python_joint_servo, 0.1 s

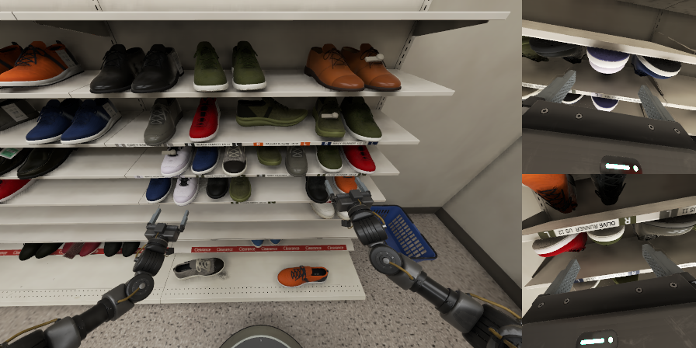R joints 15 43 -43 111 34 -26 28, 621 -322 890, 100 5 1, -5 100 -8, 110. L joints 7 41 -46 87 41 -1 38, 586 384 742, 100 -2 1, 2 100 8, 110. Torso joints 672. Base. Head 0 42. Camera 134 0 1374, 74 0 -67, 0 -100 0
right.servo_j([0.255, 0.750, -0.743, 1.934, 0.599, -0.453, 0.491])
right.gripper.move(0.110)
left.servo_j([0.115, 0.708, -0.808, 1.514, 0.724, -0.020, 0.670])
left.gripper.move(0.110)
torso.move(0.672)
base.move(0.000, 0.000, 0.000)
head.move(-0.001, 0.733)

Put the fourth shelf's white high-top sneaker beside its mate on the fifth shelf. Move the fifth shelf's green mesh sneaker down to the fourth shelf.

right.servo_j([0.247, 0.753, -0.724, 1.934, 0.589, -0.458, 0.574])
left.servo_j([0.110, 0.690, -0.793, 1.495, 0.712, -0.011, 0.733])
head.move(0.000, 0.733)
